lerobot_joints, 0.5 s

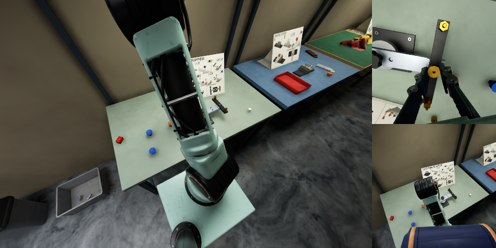R joints -17 30 -39 124 32 37 110, 408 -108 125, 0 0 -100, -44 90 0, 25. Torso joints 453. Base. Head -27 55. Camera -16 102 719, 51 -26 -82, -46 -89 0
{"j1.pos": -17.2, "j2.pos": 29.6, "j3.pos": -38.8, "j4.pos": 123.7, "j5.pos": 31.6, "j6.pos": 36.8, "j7.pos": 110.2, "grip.pos": 18, "t1.pos": 453.5, "forward.pos": 0.0, "left.pos": 0.0, "turn_left.pos": 0.0, "pan.pos": -27.2, "tilt.pos": 55.0}

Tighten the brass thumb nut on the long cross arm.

{"j1.pos": -17.6, "j2.pos": 29.8, "j3.pos": -39.3, "j4.pos": 123.7, "j5.pos": 32.0, "j6.pos": 37.0, "j7.pos": 112.1, "grip.pos": 28, "t1.pos": 453.5, "forward.pos": 0.0, "left.pos": 0.0, "turn_left.pos": 0.0, "pan.pos": -27.1, "tilt.pos": 55.0}
